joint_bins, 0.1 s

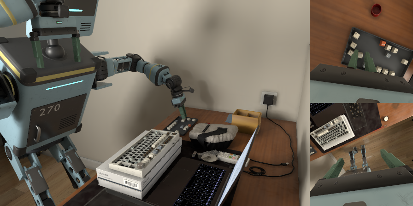R joints 157 32 -78 95 -53 115 -105, 400 -149 1216, 1 0 -100, 0 -100 0, 110. L joints 123 106 -111 107 -103 57 23, 362 619 789, 29 9 -95, 30 -95 0, 20. Torso joints 361. Base. Camera 1073 -561 1319, -59 75 -31, 79 61 -2

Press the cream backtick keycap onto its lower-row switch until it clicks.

128 128 128 128 128 128 128 255 127 127 126 127 127 124 129 46 128 128 128 128
